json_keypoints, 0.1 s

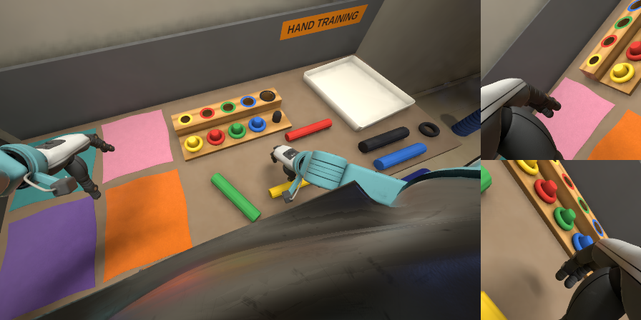R 301 -252 878, 2 -17 -99, 100 9 0, 62, tips 15 8 124, 21 85 125, 4 85 125. L 398 197 1032, 0 0 -100, -97 26 0, 96, tips 15 12 123, 21 -106 124, 4 -106 125. Base. Head -22 61. Camera 108 -25 1409, 45 -18 -87, -38 -93 0
{"right": {"points": [298.7, -231.8, 996.6, 259.9, -255.6, 878.3, 341.4, -247.9, 878.3], "thumb": [15.4, 8.5, 124.3], "index": [21.1, 85.3, 125.4], "middle": [3.7, 85.3, 125.2]}, "left": {"points": [398.6, 197.3, 1152.3, 342.5, 212.2, 1032.3, 454.4, 181.9, 1032.3], "thumb": [15.1, 11.9, 123.1], "index": [21.2, -105.6, 124.2], "middle": [4.1, -106.2, 125.3]}, "base": [0.0, 0.0, 0.000], "head": [-0.388, 1.063]}

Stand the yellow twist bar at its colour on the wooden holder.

{"right": {"points": [268.7, -253.5, 979.5, 227.4, -274.8, 861.5, 309.5, -274.3, 861.2], "thumb": [15.4, 8.2, 124.3], "index": [21.2, 85.7, 125.6], "middle": [3.7, 85.1, 125.1]}, "left": {"points": [398.6, 197.3, 1152.3, 342.5, 212.3, 1032.4, 454.4, 182.0, 1032.3], "index": [21.2, -105.6, 124.3]}}
